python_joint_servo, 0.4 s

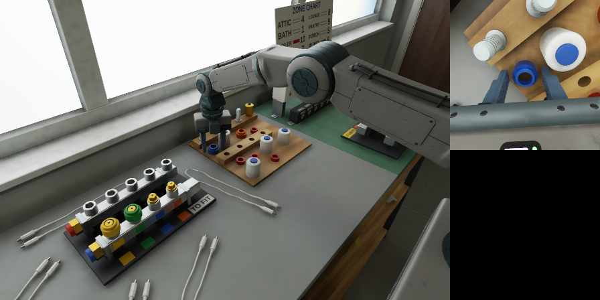R joints 0 74 -7 42 8 64 29, 767 -25 29, 0 0 -100, -55 -83 0, 49. Torso joints 556. Base. Camera 189 502 571, 57 -58 -58, -71 -70 0
arm.servo_j([-0.007, 1.297, -0.124, 0.734, 0.131, 1.115, 0.500])
arm.gripper.move(0.049)
torso.move(0.556)
base.move(0.000, 0.000, 0.000)

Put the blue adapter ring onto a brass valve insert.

arm.servo_j([-0.006, 1.303, -0.123, 0.734, 0.131, 1.107, 0.499])
